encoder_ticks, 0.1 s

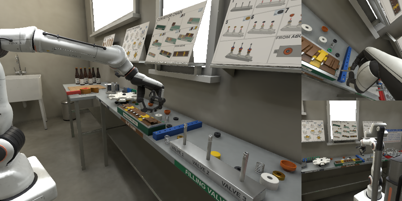R joints 27 -3 105 -27 43 -6, 567 -295 119, -2 -24 -97, 90 -43 8, 0, tips 24 52 154, 26 79 156, 9 64 89, -14 60 79, -31 60 72. Torso joints 267. Base. Camera 22 -755 364, 73 64 -25, 66 -75 1
2354,2014,3240,1737,2532,1975,0,24,52,154,26,79,156,9,64,89,-14,60,79,-31,60,72,267,0,0,2048

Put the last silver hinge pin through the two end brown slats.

2340,1997,3251,1674,2593,2191,0,26,59,151,28,73,153,9,64,89,-14,59,80,-31,60,72,267,0,0,2048
